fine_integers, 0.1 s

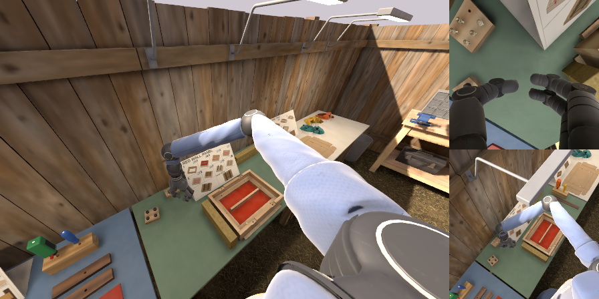R 767 -78 113, -2 1 -100, -63 -78 0, 18, tips 0 -21 158, 15 20 160, -15 20 160. Base. Camera 136 -47 926, 71 -38 -60, -47 -88 0
76747,-7821,11260,-29567,10445,399,1837,0,-2113,15830,1517,1969,15983,-1517,1980,16021,0,0,0

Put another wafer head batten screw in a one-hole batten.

82517,-4751,10001,-28434,13231,139,1841,0,-2132,15836,1517,1979,15976,-1517,1939,16020,-3,-2,-6
